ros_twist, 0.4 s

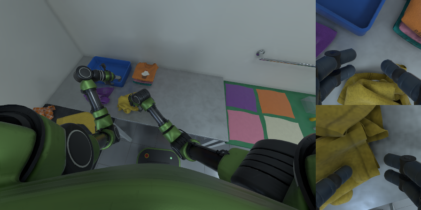R 454 198 38, 1 4 -100, -46 -89 -4, 40, tips 0 -29 145, 12 28 147, -12 28 146. L 582 355 178, 47 0 -88, 27 -95 14, 31, tips 0 25 145, 12 -24 147, -12 -24 146. Base. Head 5 62. Camera 97 8 784, 47 4 -88, 9 -100 0

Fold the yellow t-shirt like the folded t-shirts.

right_twist: {linear: {x: 0.002, y: 0.001, z: -0.015}, angular: {x: 0.01, y: 0.01, z: -0.01}}
right_gripper: {position: 0.040}
right_thumb: {thumb_x: 0.000, thumb_y: 0.001, thumb_z: 0.002}
right_index: {index_x: 0.000, index_y: 0.000, index_z: 0.000}
right_middle: {middle_x: 0.000, middle_y: 0.000, middle_z: 0.000}
left_twist: {linear: {x: 0.000, y: 0.000, z: 0.000}, angular: {x: 0.00, y: 0.00, z: 0.00}}
left_gripper: {position: 0.031}
left_thumb: {thumb_x: 0.000, thumb_y: 0.000, thumb_z: 0.000}
left_index: {index_x: 0.000, index_y: 0.000, index_z: 0.000}
left_middle: {middle_x: 0.000, middle_y: 0.000, middle_z: 0.000}
cmd_vel: {linear: {x: 0.000, y: 0.000}, angular: {z: 0.000}}
head: {pan: 0.00, tilt: 0.00}
